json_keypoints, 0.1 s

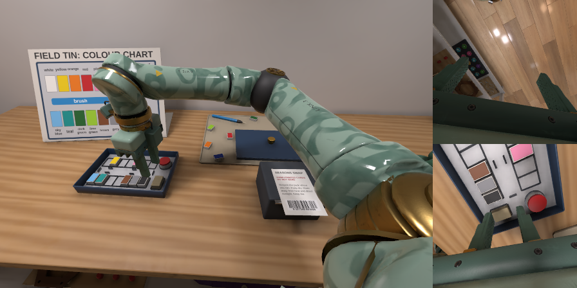R 560 -177 57, 0 0 -100, 50 -87 0, 37. L 338 308 105, -2 0 -100, 0 100 0, 110. Base. Head -46 37. Camera 221 -63 369, 55 -57 -61, -72 -69 0
{"right": {"points": [560.2, -176.9, 177.0, 545.6, -152.9, 57.0, 573.8, -202.1, 57.1]}, "left": {"points": [340.6, 308.1, 225.2, 337.6, 372.9, 105.1, 337.9, 242.9, 105.3]}, "base": [0.0, 0.0, 0.000], "head": [-0.807, 0.654]}

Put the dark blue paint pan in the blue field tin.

{"right": {"points": [550.3, -204.1, 180.8, 539.6, -178.1, 60.7, 559.7, -231.1, 60.8]}, "left": {"points": [340.5, 308.0, 225.2, 337.6, 372.9, 105.2, 337.9, 242.9, 105.4]}}
